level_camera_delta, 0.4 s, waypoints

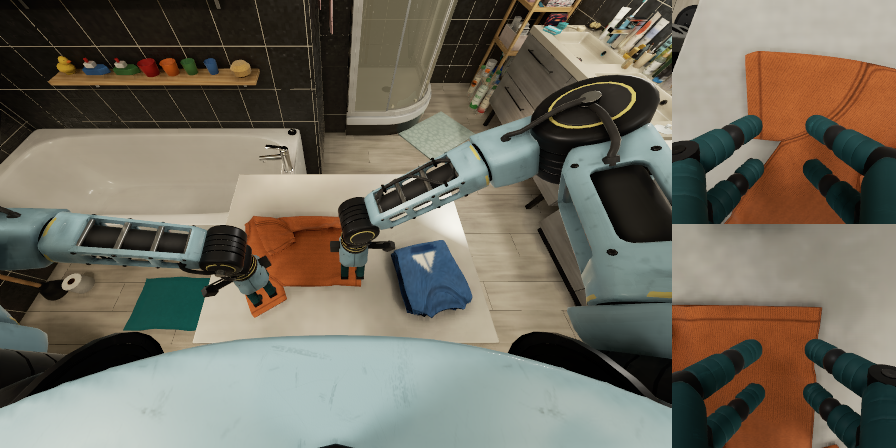R 40 573 208, 0 100 0, 0 0 -100, 29, tips 19 -23 131, 19 22 131, -19 22 131, -19 -23 131. L -188 573 149, 0 100 -1, -53 1 85, 29, tips 19 23 131, 19 -23 131, -19 -23 131, -19 23 131. Base. Head 0 60. Camera 657, 0 87 50, 100 0 0

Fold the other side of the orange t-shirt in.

R500555477499498500501t500500500i500500500m500501500r500500500 L500555472500501500499t500500500i500500501m500501500r500500500 B500500500
